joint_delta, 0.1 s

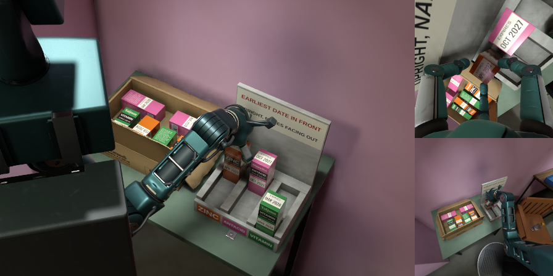R joints 65 9 113 21 -65 159, 323 -399 941, 25 -23 -94, -69 64 -34, 61, tips 0 -39 152, 33 19 153, -33 19 153. Torso joints 722. Camera -525 -99 2002, 63 -17 -76, -22 -97 3

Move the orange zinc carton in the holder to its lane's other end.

R500492483505524490501t500499500i500500500m500500500
